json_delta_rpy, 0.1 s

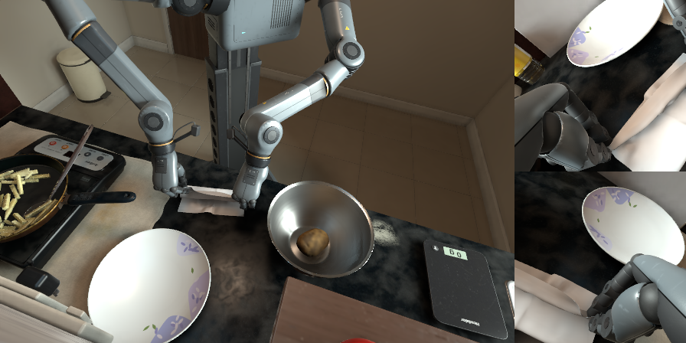R 403 -383 915, -9 31 -95, 80 -55 -25, 0, tips 15 39 124, 24 50 125, 6 44 66, -13 42 59. L 507 -244 912, -8 8 -99, -70 70 11, 0, tips 14 -39 124, 23 -47 124, 6 -44 66, -13 -42 59. Camera 883 -445 1577, -53 33 -78, 45 89 7

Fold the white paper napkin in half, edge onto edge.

{"right": {"position": {"x": 3.4, "y": -3.6, "z": -5.7}}, "left": {"position": {"x": 2.6, "y": -2.7, "z": -5.8}}}
